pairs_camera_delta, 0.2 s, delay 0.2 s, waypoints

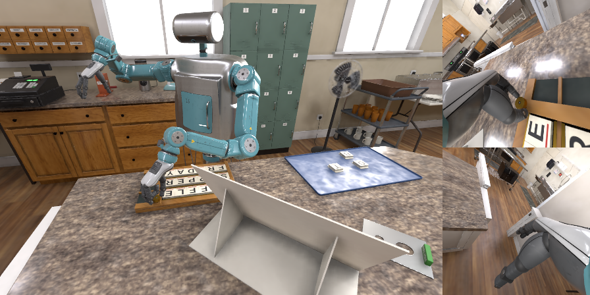R -577 -250 942, 0 88 48, -57 39 -72, 96, tips 15 -12 123, 21 106 124, 4 106 125. L -225 172 703, 0 88 48, 57 -40 72, 18, tips 15 -24 124, 15 -70 125, 6 -43 70. Base. Camera 542, -1 -88 -48

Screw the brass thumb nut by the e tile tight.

R: position x=+0 y=+0 z=+0 rotation rx=+0.1 ry=+0.1 rz=+0.0 thumb thumb_x=+0 thumb_y=+0 thumb_z=+0 | L: position x=+0 y=+0 z=+1 rotation rx=-0.1 ry=-42.9 rz=-23.6 grip=+1 thumb thumb_x=+0 thumb_y=+1 thumb_z=+0 index index_x=+0 index_y=+1 index_z=+0 middle middle_x=+0 middle_y=+0 middle_z=+3 | base forward=-1 left=+0 turn_left=+0.0
